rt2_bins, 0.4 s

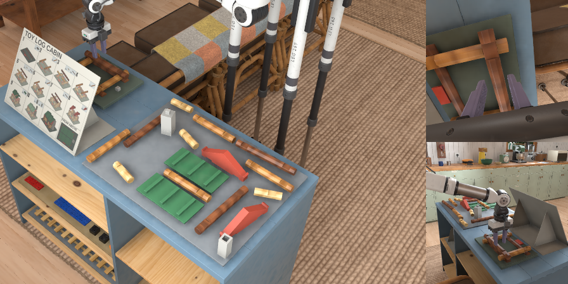R 593 -469 84, 0 2 -100, -100 -5 0, 37. Base. Camera 1653 1036 1360, -55 -46 -70, -67 74 5

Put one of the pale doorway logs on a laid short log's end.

0 118 197 131 128 129 132 163 128 128 128
